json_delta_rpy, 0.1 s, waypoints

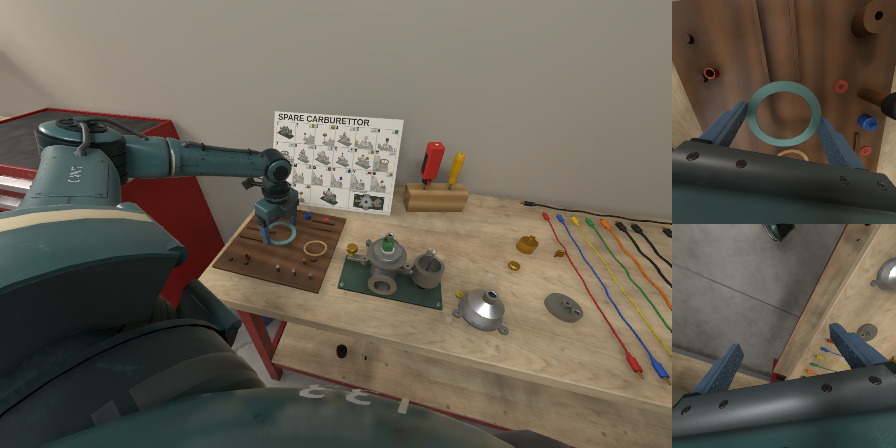R 362 -318 1101, -1 0 -100, 50 87 0, 110. L 406 493 853, -2 10 -99, 100 2 -2, 89. Base. Head 38 42. Camera 95 52 1334, 59 46 -66, 61 -79 0

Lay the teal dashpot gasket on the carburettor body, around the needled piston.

{"right": {"position": {"x": 0.4, "y": -0.1, "z": -0.1}}, "left": {"position": {"x": 14.8, "y": -76.7, "z": 56.8}, "rotation": {"roll": 0.5, "pitch": 0.0, "yaw": 0.0}, "grip": 0.79}, "base": {"forward": -0.1, "left": -0.2, "turn_left": 0.0}}
